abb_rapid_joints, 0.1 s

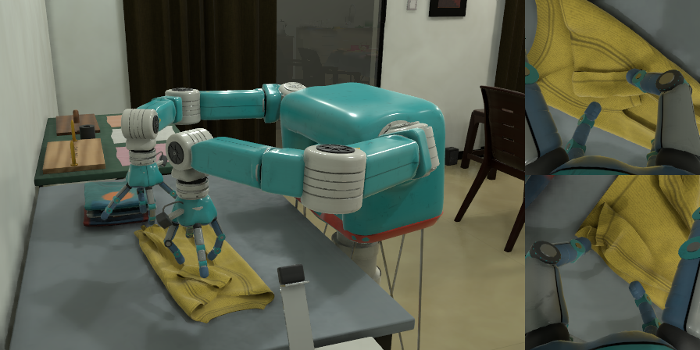R joints 93 30 -70 75 -89 92 150, 529 -64 66, 0 1 -100, -6 100 1, 62, tips 0 -38 123, 95 0 110, 0 37 123, -96 0 108. L joints 88 56 -71 100 -85 90 57, 483 200 71, -1 0 -100, 99 -11 -1, 43, tips 0 28 123, 96 0 108, 0 -28 123, -90 0 114. Torso joints 305. Base. Camera 713 1120 539, -35 -88 -31, -93 37 0
T_ROB_R: MoveAbsJ [92.8,30.1,-70.2,74.7,-89.2,92.1,149.8], vmax, fine, tool0;
T_ROB_R: g_MoveTo 61.8;
T_ROB_R: Set_thumb [0.0,-37.7,123.0];
T_ROB_R: Set_index [94.8,0.0,109.9];
T_ROB_R: Set_middle [0.0,37.5,123.2];
T_ROB_R: Set_ring [-96.0,0.0,108.3];
T_ROB_L: MoveAbsJ [88.1,55.9,-71.4,100.3,-84.9,89.9,56.6], vmax, fine, tool0;
T_ROB_L: g_MoveTo 42.9;
T_ROB_L: Set_thumb [0.0,28.3,123.1];
T_ROB_L: Set_index [96.4,0.0,108.2];
T_ROB_L: Set_middle [0.0,-28.0,123.0];
T_ROB_L: Set_ring [-89.9,0.0,113.9];
Set_torso [305.4];
Set_base [0.0,0.0,0.0];

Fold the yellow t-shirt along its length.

T_ROB_R: MoveAbsJ [93.4,29.2,-70.3,72.7,-89.5,92.2,148.9], vmax, fine, tool0;
T_ROB_R: g_MoveTo 61.6;
T_ROB_R: Set_thumb [0.0,-37.5,123.0];
T_ROB_R: Set_index [96.0,0.0,108.5];
T_ROB_R: Set_middle [0.0,37.3,123.4];
T_ROB_R: Set_ring [-95.9,0.0,108.6];
T_ROB_L: MoveAbsJ [87.8,55.9,-71.0,99.4,-85.4,89.9,46.7], vmax, fine, tool0;
T_ROB_L: Set_thumb [0.0,28.9,123.0];
T_ROB_L: Set_index [95.6,0.0,109.0];
T_ROB_L: Set_middle [0.0,-27.9,123.6];
T_ROB_L: Set_ring [-93.6,0.0,110.6];
Set_base [-0.1,0.0,0.0];
